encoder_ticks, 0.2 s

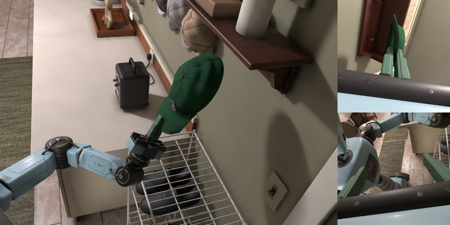R joints 101 37 -48 90 -37 91 -22, 331 -91 1337, -31 79 -52, 95 29 -12, 110. L joints 70 47 -63 102 -65 -70 27, 562 301 1318, 52 24 82, -85 5 52, 5. Torso joints 249. Camera 316 -304 1908, 31 70 -65, 94 -32 10
3197,2468,1507,3073,1631,3083,1801,110,2846,2585,1329,3213,1308,1251,2357,5,249

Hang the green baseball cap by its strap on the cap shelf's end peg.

3197,2468,1507,3074,1631,3082,1801,110,2870,2514,1328,3082,1211,1230,2430,0,249
